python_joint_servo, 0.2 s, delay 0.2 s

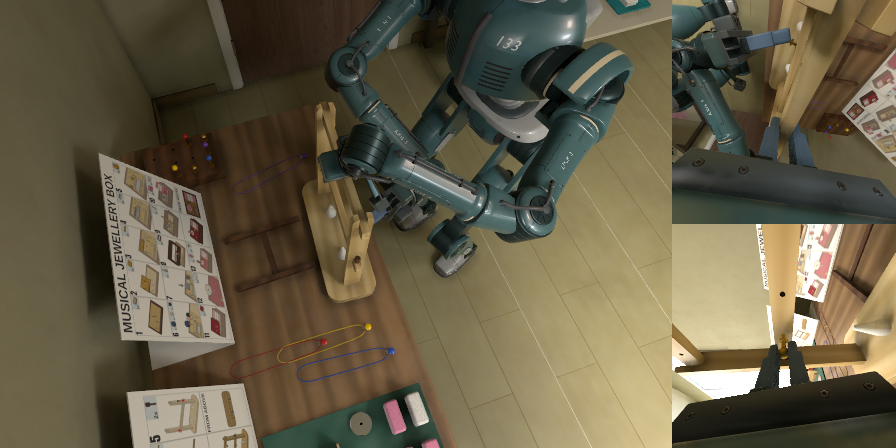R joints 77 -8 -119 90 -9 -98 14, 504 113 169, 100 8 -1, 1 -22 -98, 13. L joints 89 23 -63 75 103 -99 -53, 507 51 328, -11 -42 -90, 95 -32 4, 14. Torso joints 368. Base. Camera 796 449 1097, -24 -36 -90, -81 58 -2
right.servo_j([1.348, -0.142, -2.069, 1.564, -0.159, -1.717, 0.244])
right.gripper.move(0.013)
left.servo_j([1.555, 0.403, -1.099, 1.312, 1.796, -1.734, -0.922])
left.gripper.move(0.014)
torso.move(0.368)
base.move(0.000, 0.000, 0.000)

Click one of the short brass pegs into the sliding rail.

right.servo_j([1.348, -0.138, -2.061, 1.549, -0.151, -1.730, 0.238])
right.gripper.move(0.000)
left.servo_j([1.537, 0.401, -1.116, 1.306, 1.788, -1.734, -0.899])
left.gripper.move(0.000)
torso.move(0.367)
